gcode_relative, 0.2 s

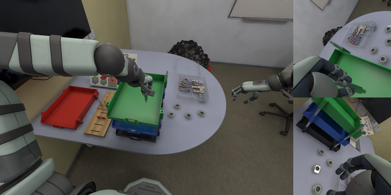R 548 -351 306, 0 -1 -100, 39 92 -1, 31, tips 13 17 104, 20 61 105, 5 61 105, -9 34 55. L 472 80 348, 1 0 -100, -95 31 -1, 5, tips 13 -28 104, 20 -46 105, 4 -47 105, -8 -36 48. Base. Camera 132 14 707, 65 12 -75, 19 -98 0

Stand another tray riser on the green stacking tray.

T1 G91 G1 X0.0 Y0.0 Z0.0 A0.0 B0.0 C0.0 S31.1
T2 G91 G1 X-15.1 Y-40.0 Z-4.2 A0.0 B0.0 C0.0 S0.0
